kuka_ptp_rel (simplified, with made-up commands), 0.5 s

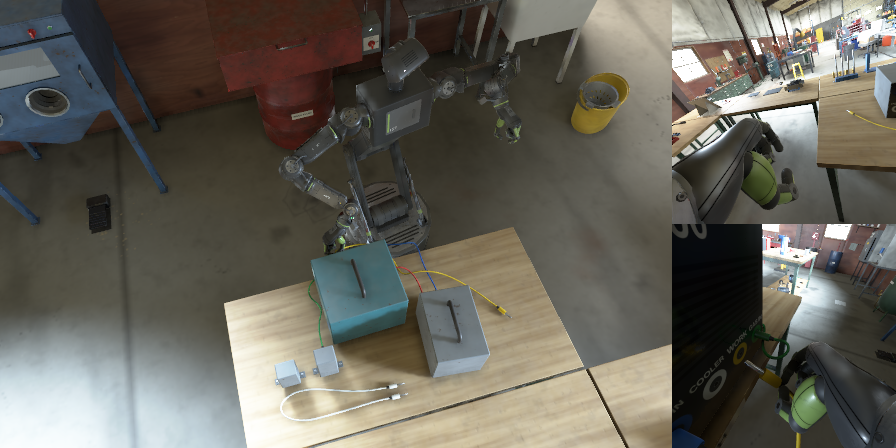R joints 70 77 -101 115 29 -86 162, 420 -481 47, 47 -9 -88, -14 -99 2, 0, tips 16 36 107, 20 53 109, 7 45 62, -11 43 55, -23 42 51. L joints 24 86 7 140 69 -77 75, 400 299 337, 34 -24 -91, -91 -32 -26, 15, tips 17 -26 107, 17 -68 108, 6 -43 75, -10 -40 67, -21 -39 59. Torso joints 474. Base. Camera 1391 -797 2040, -48 17 -86, 42 91 -6

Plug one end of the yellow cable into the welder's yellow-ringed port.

R: PTP_REL {A1 0.33, A2 -0.79, A3 0.56, A4 -4.18, A5 2.98, A6 1.97, A7 -3.90}
R: GRIP(0.4)
L: PTP_REL {A1 0.04, A2 0.09, A3 -0.09, A4 -0.01, A5 0.01, A6 0.09, A7 0.04}
L: GRIP(15.0)
